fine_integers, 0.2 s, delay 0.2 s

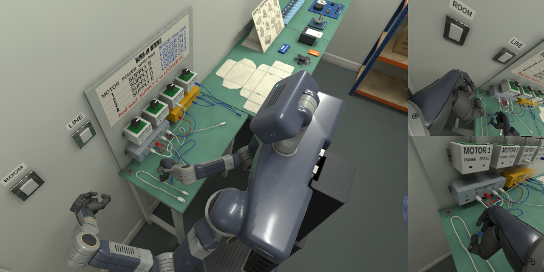R 485 50 93, 40 34 -85, 64 -77 -1, 12, tips 17 28 106, 17 66 108, 6 44 74, -10 40 66, -22 39 60. L 496 315 371, 8 -87 -48, -94 -23 26, 11, tips 17 -28 106, 17 -66 108, 7 -43 74, -10 -40 66, -21 -39 60. Base. Camera 30 464 1216, 28 -51 -81, -86 -51 2
48525,4999,9336,-26777,-9615,-7592,1161,1700,2837,10645,1735,6616,10754,623,4381,7376,-975,4013,6614,-2151,3900,5960,49561,31489,37094,18158,-12137,8169,1104,1736,-2824,10623,1740,-6567,10762,667,-4289,7404,-993,-4026,6583,-2128,-3885,5970,0,0,0

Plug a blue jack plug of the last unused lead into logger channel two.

47758,4737,6100,-22248,-15691,-5456,1112,1710,2844,10660,1746,6547,10826,621,4368,7346,-982,4036,6562,-2130,3906,5970,49577,31478,37090,18165,-12134,8167,1110,1723,-2788,10622,1728,-6554,10762,664,-4292,7415,-999,-4022,6569,-2100,-3880,5978,2,-21,-1
